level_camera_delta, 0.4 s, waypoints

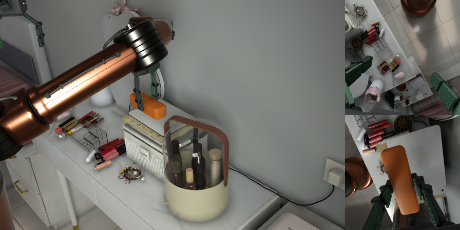R -130 654 1194, -1 100 -1, 77 2 64, 49. L -568 460 1295, 0 100 0, -100 0 5, 138. Camera 929, -3 51 86, 100 6 0

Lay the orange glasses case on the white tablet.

R544522538501500499491 L500500500500500500500
